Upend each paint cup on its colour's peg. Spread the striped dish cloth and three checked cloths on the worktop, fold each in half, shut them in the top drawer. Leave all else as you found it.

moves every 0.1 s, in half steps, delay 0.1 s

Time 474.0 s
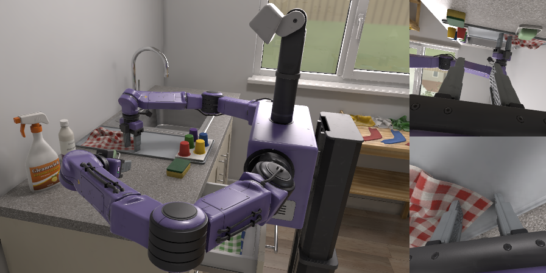C524 R427659568499600501582501443049e511607580 L444619463519541589402500521040e495591357

R501510499500500497497
hold
R501508499
R503508500499500499497
hold
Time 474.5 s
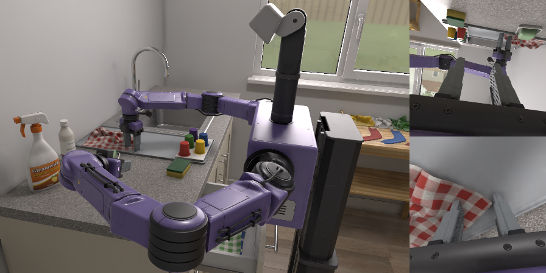C524 R427659568499600501582501443043e511607580 L444619463519541589402500521040e495591357

hold
hold
R500510500499500496495
hold
R500508500
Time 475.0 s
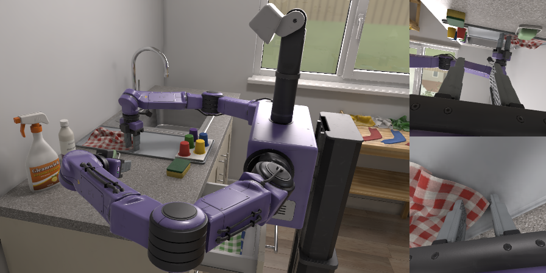C524 R427659568499600501582501443039e511607580 L444619463519541589402500521040e495591357

R500508500499500499500
R500508500499500499495
R501510501
hold
R503508500
R501508501499500499495
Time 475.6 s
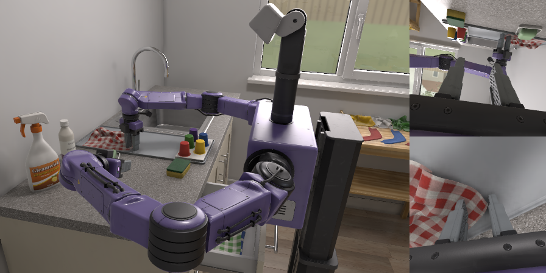C524 R427659568499600501582501443034e511607580 L444619463519541589402500521040e495591357

hold
hold
hold
R500510500500500497495
hold
hold
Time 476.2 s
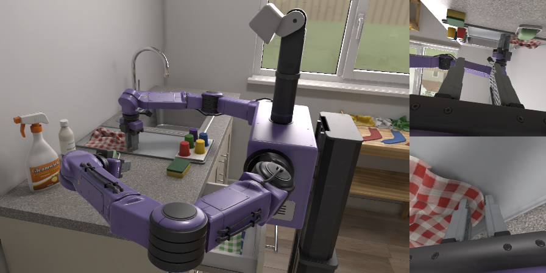C524 R427659568499600500582501443024e511607580 L444619463519541589402500521040e495591357

R503508500
R503508500499500499495
hold
R501510501
hold
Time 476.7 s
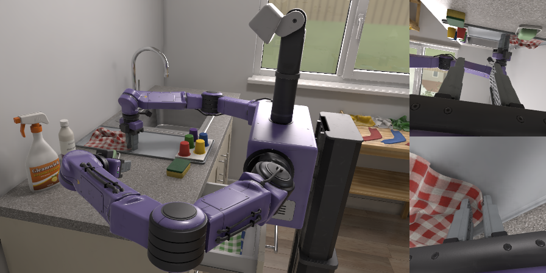C524 R427659568499600500582501443020e511607580 L444619463519541589402500521040e495591357

R500510500500500497495
R500508500
hold
hold
R500510500499500499495
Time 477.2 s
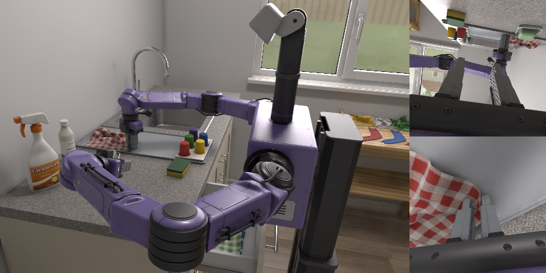C524 R427659568500600501582500443015e510607580 L444619463519541589402500521040e495591357

hold
R503508500
hold
hold
hold
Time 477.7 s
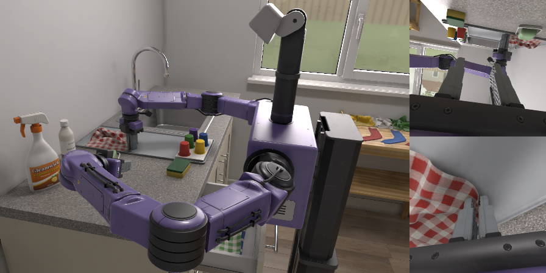C524 R427659568500600500582500443010e510607580 L444619463519541589402500521040e495591357

R500502500500500500504
R500504500500500500495
R500506500500500500494
hold
R501506501499500499495
hold
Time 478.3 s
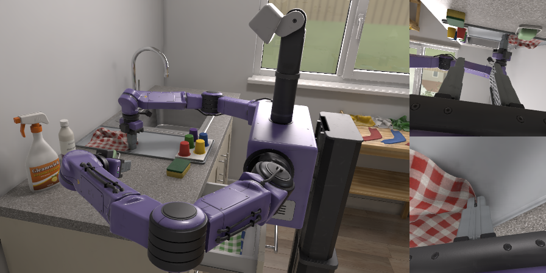C524 R427659568499600500582501443002e511607580 L444619463519541589402500521040e495591357

hold
hold
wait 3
R498488504503500503500
R497470505504498507500
R494444508505496512500
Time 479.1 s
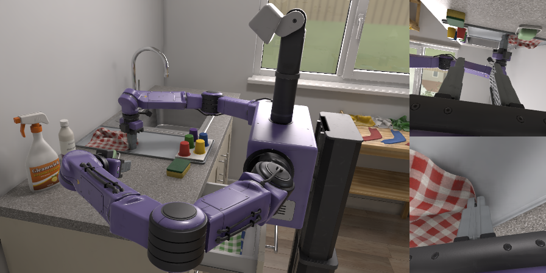C524 R427659568499600500582501443002e511607580 L444619463519541589402500521040e495591357

R494422511505494514500
R492406512505494517500
R492400512503494519500
R491398514503492519500
R491400514505492517500
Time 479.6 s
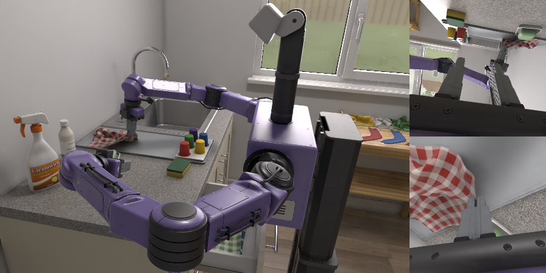C524 R426642571488599503584512446002e514601584 L444619463520541589402500521040e495591357

R491402514506492519500
R491406514507492520500
R491408514507490520500
R491408514507490520500
R491408514509490519500
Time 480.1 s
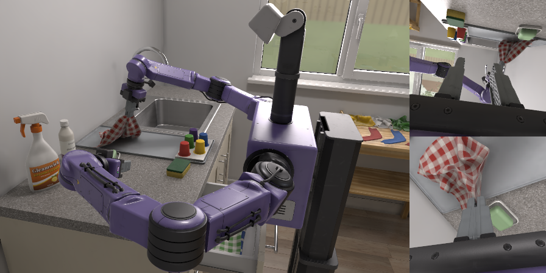C524 R424622574474596506584526453002e517593586 L444619463520541589402500521040e495591357

R491408514509490519500
R492408512509490519500
R491408511507490520500
R492410509507490520500
R493412507507490520500
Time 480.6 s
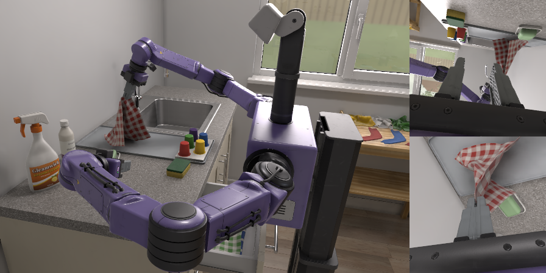C524 R422603576461591509583540460002e519587586 L444619463520541589402500521040e495591357

R499412501509490519500
R503412497509490516500
R509412492509490513500e505472493
R513410488511490512500
R516414485511488512500
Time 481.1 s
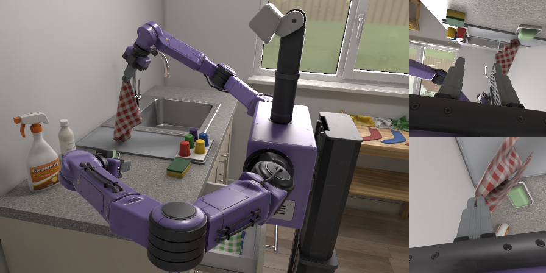C524 R422585576449586512580551469002e521581586 L444619463520541589402500521040e495591357

R519418483511488512500
R520432480509488510500
R521444479509488510500
R520464471507486507500
R519482461503482503500
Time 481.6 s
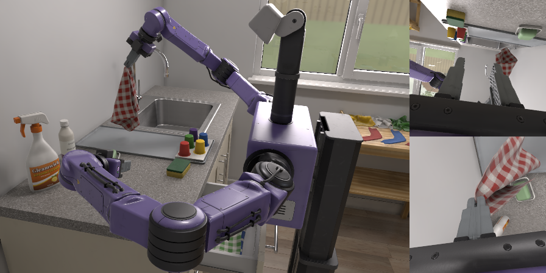C524 R426570572442580513578560480002e523575585 L444619463520541589402500521040e495591357

R520494450501480499500
R520500442501478499500
R521500433501476499500
R523500426500476497500
R523500421500474497500
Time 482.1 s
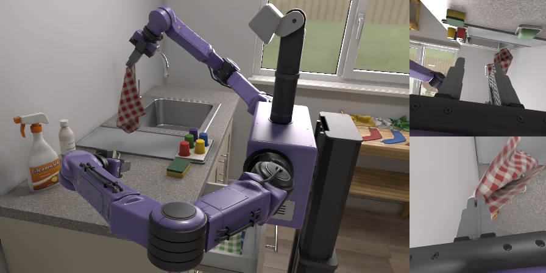C524 R430569561440580506580560492002e524575586 L444619463520541589402500521040e495591357

R522500416500474497500
R521500415500474497500
R522500413500476497500
R522500413500476497500
R522500413499476499500
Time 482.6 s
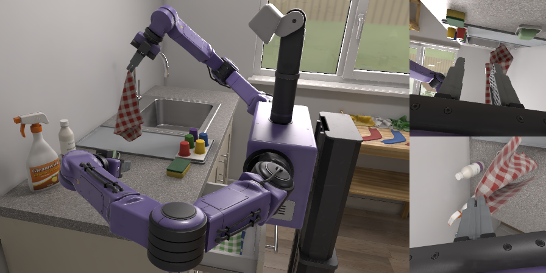C524 R434569544442581495581558507002e522574584 L444619463520541589402500521040e495591357

R521500415499476499500
R518500417500476500500
R517500423501478499500e479498479
R516500427501478499500e477500477
R515500436500480497500
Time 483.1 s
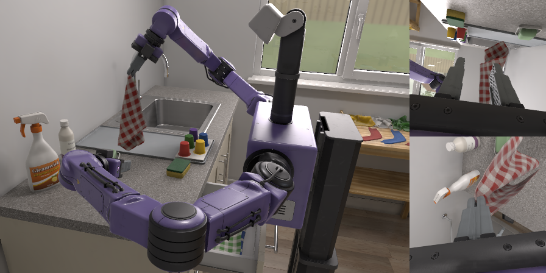C524 R438569527444582486579558520002e519574581 L444619463520541589402500521040e495591357

R515500441500482497500
R513500451499484499500
R511500461500486500500
R507498475500490500500
hold
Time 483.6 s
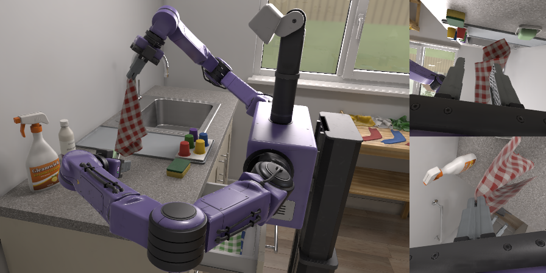C524 R441569516447582480577557530002e515573577 L444619463520541589402500521040e495591357

hold
R500500500
hold
hold
hold
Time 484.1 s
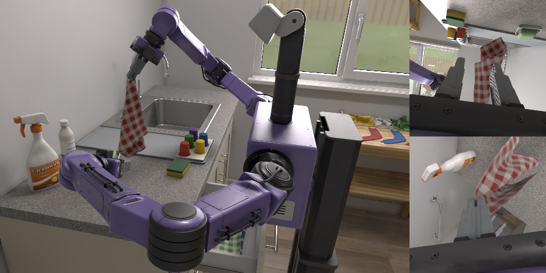C524 R441569515447582479577557531002e515573576 L444619463519541589402500521040e495591357

hold
hold
hold
hold
hold
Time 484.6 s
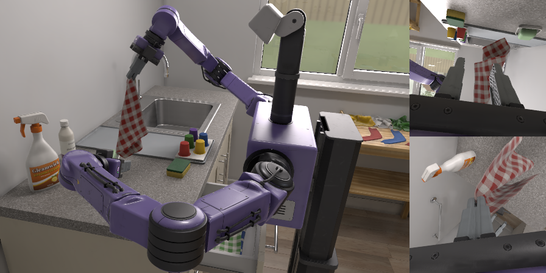C524 R441569515447582479577557531002e515573576 L444619463519541589402500521040e495591357

hold
hold
hold
hold
hold
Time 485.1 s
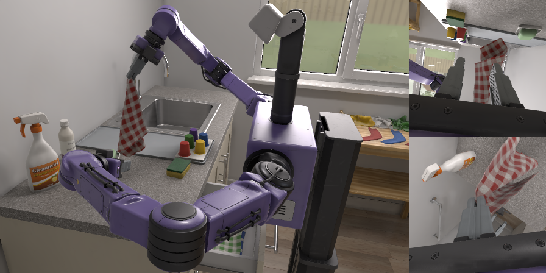C524 R441569515447582479577557531002e515573576 L444619463519541589402500521040e495591357

hold
hold
hold
hold
hold
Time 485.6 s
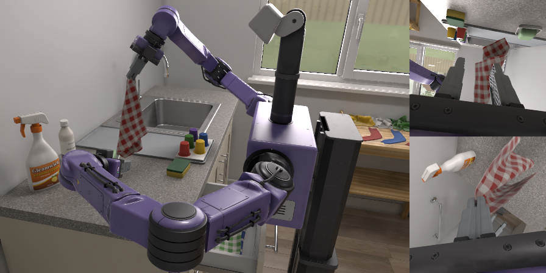C524 R441569515447582479577557531002e515573576 L444619463519541589402500521040e495591357

hold
hold
hold
hold
hold
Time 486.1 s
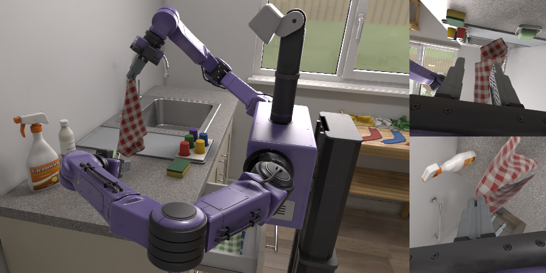C524 R441569515447582479577557531002e515573576 L444619463519541589402500521040e495591357

hold
hold
hold
hold
hold
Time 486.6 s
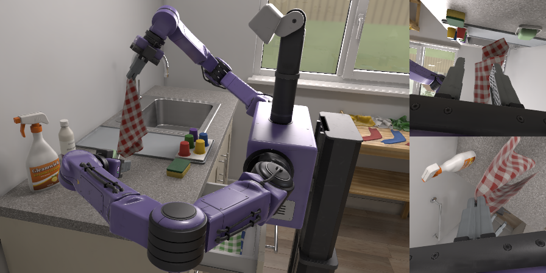C524 R441569515447582479577557531002e515573576 L444619463520541589402500521040e495591357

hold
hold
hold
hold
hold
hold
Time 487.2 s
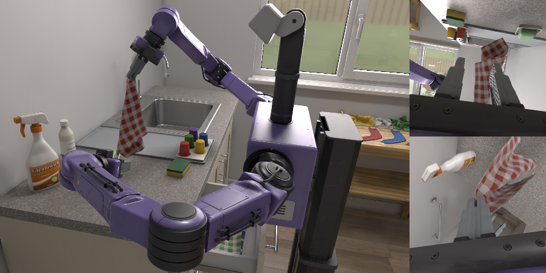C524 R441569515447582479577557531002e515573576 L444619463519541589402500521040e495591357

hold
R499500499500506500500 L501498504501494501500
R496500498500512500500 L501498510501486501500
R495500497500518500500 L502498514503480500500
R495500497500520500500 L503498519504476502500
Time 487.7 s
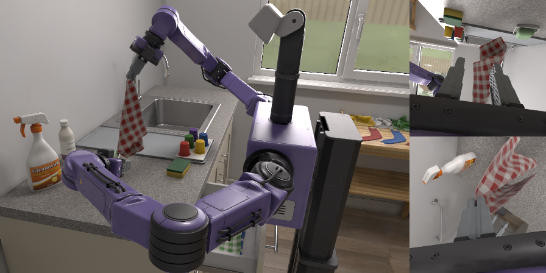C524 R440569515447583481578556528002e515573576 L444619464515540590402499517040e495591356

R493500498500524500500 L504498520504472502500
R490500498501526501500 L504496523503470503500
R489500497501528501500 L504498526503466503500
R490500495501530501500 L504496529503466503500
R490500495500532500500 L505498530505462503500
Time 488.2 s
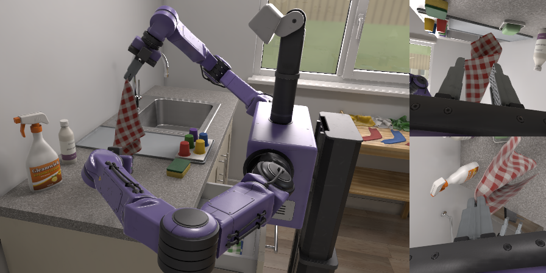C524 R439569514444582491581557514002e514571573 L444619468496539592400498496040e499591353

R489500494500534500500 L507496532505462503500
R488500495500534500500 L508496536505460503500
R488500495500536500500 L512494540505460503500
R488500495500536500500 L513492542507460502500
R488502495500536500500 L512492535508460503500
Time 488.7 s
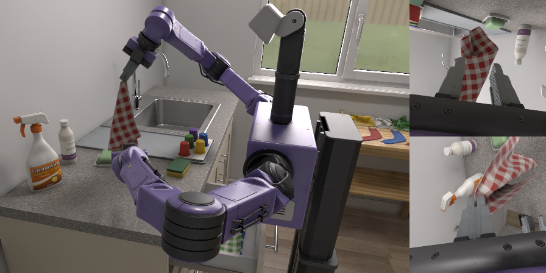C524 R436569513444583505582556494002e513567568 L446618476470535589405497469040e501583354

R489500497499536501500 L505492527507456505500e533288655
R490500495499538501500 L501492523505454506500e542318674
R489500494500536500500 L500494524504452504500e545356680
R489500494500536500500 L501496526504454504500
R488502492500536500500 L505498527504454504500
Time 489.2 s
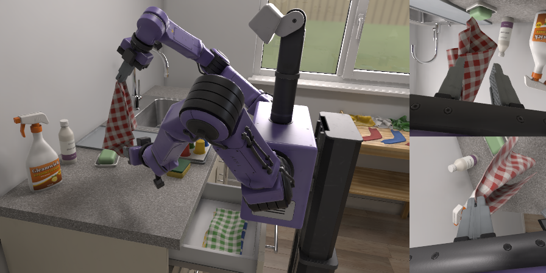C524 R434569512447583519578556472002e511562560 L448617483444530577418497442040e507545382

R491502492501536501500 L508498527504456504500e538452640
R491500492501534501500 L511498528504458504500e529472616
R492500494501532501500 L511496528505460503500e517486592
R492500494500530500500 L510498523505460503500e508496578
R492500494500528500500 L510498523505462503500e500502567
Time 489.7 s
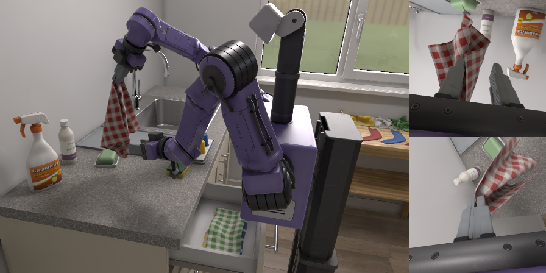C524 R432569511453582532569557454002e509559550 L450616488423526558440497420040e514534410

R493502495500526500500 L510500520504464502500e493508555
R495500497499524501500 L510498520504466502500e486510547
R497500497499522501500 L507498517504470502500e479514540
R497498497499520501500 L508498515503472503500e478514536
L505498512501474501500e480516531
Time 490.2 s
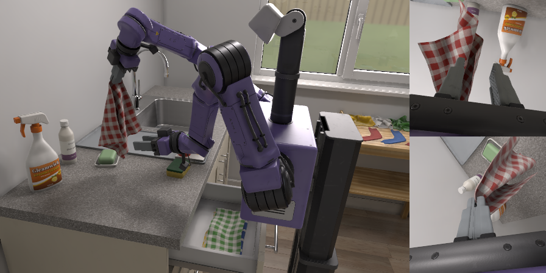C524 R430570510459583539559556443002e509557542 L451615493410523538461499408040e513536422

L505500509501478501500e484514527
L505500506503486500500e490508519
L503500503e495504512
Le498500504
hold
